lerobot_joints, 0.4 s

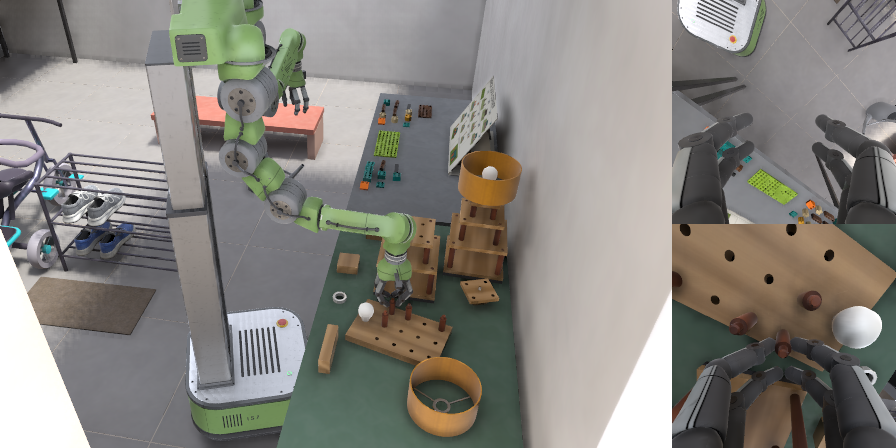R joints 23 -10 37 63 145 109 -53, 433 -346 65, 0 0 -100, -100 10 0, 14, tips 18 -15 146, 18 14 146, -18 8 144, -18 -9 144. L joints 62 -17 67 67 110 159 -20, 266 540 265, 0 0 -100, -37 93 0, 69, tips 18 43 147, 18 -43 147, -18 -43 146, -18 43 147. Torso joints 787. Base. Camera 48 -1525 1228, 15 79 -59, 98 -18 1
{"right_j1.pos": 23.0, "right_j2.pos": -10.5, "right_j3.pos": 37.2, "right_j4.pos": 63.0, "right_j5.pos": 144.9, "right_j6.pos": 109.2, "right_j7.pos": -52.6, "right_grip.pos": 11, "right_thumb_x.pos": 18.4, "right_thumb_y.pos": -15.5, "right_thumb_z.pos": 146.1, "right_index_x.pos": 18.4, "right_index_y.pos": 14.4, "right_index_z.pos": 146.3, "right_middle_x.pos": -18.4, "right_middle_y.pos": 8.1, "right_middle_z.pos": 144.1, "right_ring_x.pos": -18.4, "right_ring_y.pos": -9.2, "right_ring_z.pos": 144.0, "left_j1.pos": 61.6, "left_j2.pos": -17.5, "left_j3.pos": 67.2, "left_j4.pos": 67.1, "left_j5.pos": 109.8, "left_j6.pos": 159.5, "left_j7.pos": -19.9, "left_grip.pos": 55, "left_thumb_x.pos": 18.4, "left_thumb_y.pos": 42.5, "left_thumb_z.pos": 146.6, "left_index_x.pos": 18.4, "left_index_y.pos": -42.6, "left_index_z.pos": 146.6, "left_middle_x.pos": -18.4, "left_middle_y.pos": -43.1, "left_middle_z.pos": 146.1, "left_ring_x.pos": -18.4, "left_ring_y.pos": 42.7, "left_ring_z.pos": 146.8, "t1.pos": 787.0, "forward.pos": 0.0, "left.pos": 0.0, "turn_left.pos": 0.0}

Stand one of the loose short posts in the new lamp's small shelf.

{"right_j1.pos": 22.9, "right_j2.pos": -11.8, "right_j3.pos": 39.3, "right_j4.pos": 64.3, "right_j5.pos": 143.4, "right_j6.pos": 112.2, "right_j7.pos": -54.0, "right_grip.pos": 0, "right_thumb_x.pos": 18.4, "right_thumb_y.pos": -11.8, "right_thumb_z.pos": 145.1, "right_index_x.pos": 18.4, "right_index_y.pos": 10.2, "right_index_z.pos": 145.0, "right_middle_x.pos": -18.4, "right_middle_y.pos": 9.3, "right_middle_z.pos": 144.6, "right_ring_x.pos": -18.4, "right_ring_y.pos": -10.2, "right_ring_z.pos": 144.9, "left_j1.pos": 61.6, "left_j2.pos": -17.5, "left_j3.pos": 67.2, "left_j4.pos": 67.1, "left_j5.pos": 109.8, "left_j6.pos": 159.5, "left_j7.pos": -20.0, "left_grip.pos": 55, "left_thumb_x.pos": 18.4, "left_thumb_y.pos": 42.6, "left_thumb_z.pos": 146.5, "left_index_x.pos": 18.4, "left_index_y.pos": -43.0, "left_index_z.pos": 145.9, "left_middle_x.pos": -18.4, "left_middle_y.pos": -43.1, "left_middle_z.pos": 146.1, "left_ring_x.pos": -18.4, "left_ring_y.pos": 42.1, "left_ring_z.pos": 146.1, "t1.pos": 787.0, "forward.pos": 0.0, "left.pos": 0.0, "turn_left.pos": 0.0}
